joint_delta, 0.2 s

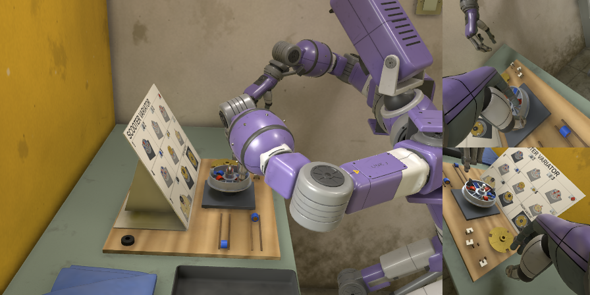R joints 127 83 -73 122 96 -68 5, 471 -271 149, 0 0 -100, 82 58 0, 29, tips 15 25 124, 23 69 126, 6 69 125, -10 40 66. L joints 125 44 -77 105 112 -69 -38, 490 52 125, 7 -3 -100, 11 99 -2, 11, tips 15 -28 124, 15 -65 126, 7 -43 74, -10 -40 66. Torso joints 250. Base. Camera 441 1114 657, 9 -91 -40, -99 -11 2

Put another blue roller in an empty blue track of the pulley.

R498500498500498502500500t500500500m500500500r500501500 L470578486578473538547500t500500500i500500500m500500500r500500500 T502
